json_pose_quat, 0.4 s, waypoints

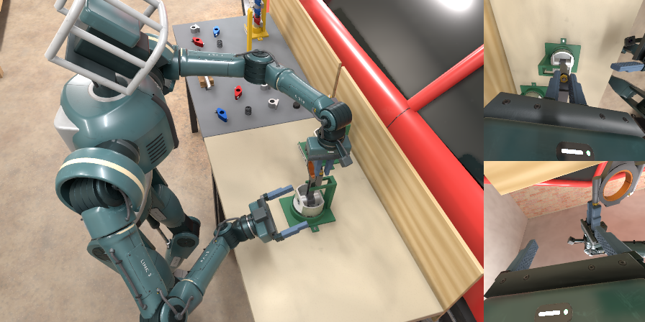R 486 -70 236, 88 30 37, -33 94 2, 110. L 557 43 259, -1 -1 -100, -98 -19 2, 17. Base. Camera 392 -716 1170, -5 65 -76, 100 9 0
{"right": {"position": [0.486, -0.070, 0.236], "rotation": [0.815, -0.087, 0.554, 0.145], "gripper": 0.110}, "left": {"position": [0.557, 0.043, 0.259], "rotation": [0.010, 0.770, -0.637, -0.001], "gripper": 0.017}, "base": [0.000, 0.000, 0.000]}

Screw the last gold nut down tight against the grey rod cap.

{"right": {"position": [0.487, -0.071, 0.236], "rotation": [0.816, -0.087, 0.553, 0.145]}, "left": {"position": [0.560, 0.046, 0.258], "rotation": [0.007, 0.978, -0.207, -0.006]}}
